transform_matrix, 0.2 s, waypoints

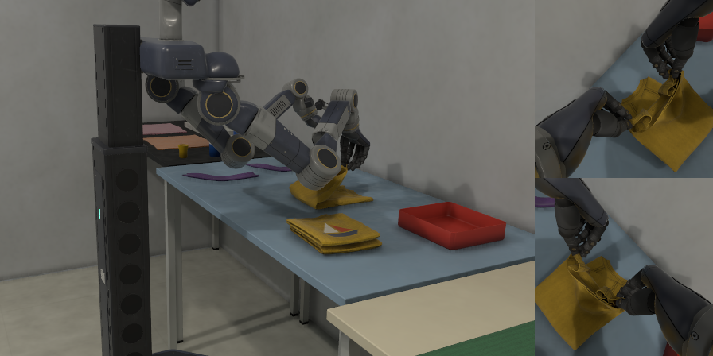R 575 -63 130, -15 9 -98, 93 36 -11, 0, tips 15 40 125, 21 52 126, 4 50 125, -13 47 122, -27 49 109. L 574 75 129, -15 -9 -98, -94 32 11, 0, tips 16 -40 125, 22 -52 126, 5 -51 124, -12 -47 121, -27 -49 110. Base. Camera -499 -1603 564, 45 86 -25, 89 -46 2
right matrix: -0.347 0.926 -0.149 0.575 0.928 0.362 0.092 -0.063 0.139 -0.106 -0.985 0.130; gripper: 0.000; thumb: 0.015 0.040 0.125; index: 0.021 0.052 0.126; middle: 0.004 0.050 0.125; ring: -0.013 0.047 0.122; little: -0.027 0.049 0.109
left matrix: -0.304 -0.941 -0.149 0.574 -0.944 0.319 -0.090 0.075 0.132 0.113 -0.985 0.129; gripper: 0.000; thumb: 0.016 -0.040 0.125; index: 0.022 -0.052 0.126; middle: 0.005 -0.051 0.124; ring: -0.012 -0.047 0.121; little: -0.027 -0.049 0.110
base: 0.000 0.000 0.000

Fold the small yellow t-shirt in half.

right matrix: -0.343 0.923 -0.174 0.595 0.929 0.361 0.079 -0.063 0.136 -0.134 -0.982 0.112; thumb: 0.019 0.076 0.107; index: 0.019 0.032 0.117; middle: 0.005 0.042 0.121; ring: -0.013 0.047 0.121; little: -0.028 0.049 0.109
left matrix: -0.300 -0.938 -0.175 0.596 -0.945 0.317 -0.078 0.075 0.128 0.142 -0.982 0.111; thumb: 0.019 -0.076 0.107; index: 0.019 -0.030 0.116; middle: 0.005 -0.045 0.121; little: -0.028 -0.050 0.110
base: 0.000 -0.001 0.000
